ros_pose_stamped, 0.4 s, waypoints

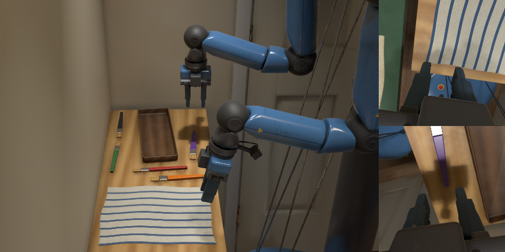R 330 -314 145, -1 0 -100, 96 -27 -1, 38. L 420 146 146, 23 -5 -97, -22 -98 0, 30. Base. Camera 726 1161 978, -21 -83 -52, -97 24 1
right_pose: {position: {x: 0.3301, y: -0.3136, z: 0.1450}, orientation: {x: -0.797, y: -0.604, z: 0.003, w: 0.002}}
right_gripper: {position: 0.0376}
left_pose: {position: {x: 0.4197, y: 0.1464, z: 0.1465}, orientation: {x: 0.987, y: -0.109, z: 0.118, w: 0.012}}
left_gripper: {position: 0.0304}
base: {forward: 0.0000, left: 0.0000, turn_left: 0.000}

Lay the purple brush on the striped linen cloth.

right_pose: {position: {x: 0.3295, y: -0.3134, z: 0.0884}, orientation: {x: -0.797, y: -0.604, z: 0.002, w: 0.001}}
left_pose: {position: {x: 0.4191, y: 0.1466, z: 0.0900}, orientation: {x: 0.987, y: -0.109, z: 0.118, w: 0.012}}
base: {forward: 0.0002, left: -0.0001, turn_left: 0.000}
